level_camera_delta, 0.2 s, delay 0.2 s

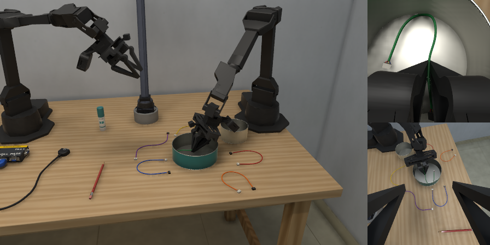R -136 269 845, 67 75 -1, -1 -1 -100, 66. L 35 547 869, -37 92 -10, -28 -1 96, 0. Camera 566, 0 46 89, 100 0 0

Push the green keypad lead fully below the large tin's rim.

R500500500500500500500 L500500499500500500516
